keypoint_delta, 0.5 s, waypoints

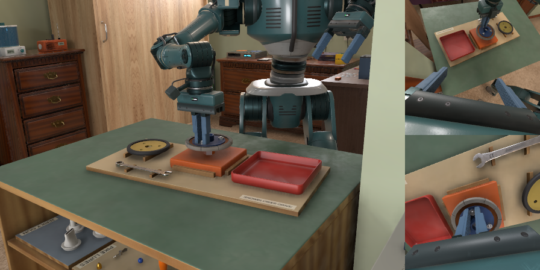R -13 308 965, 1 100 0, -82 1 57, 12. L 332 126 1067, -56 80 -22, -36 1 93, 110. Base. Camera 396, -1 30 96, 100 4 0

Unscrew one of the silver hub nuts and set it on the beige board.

R500499500497500531503500469 L500500500 B500500500
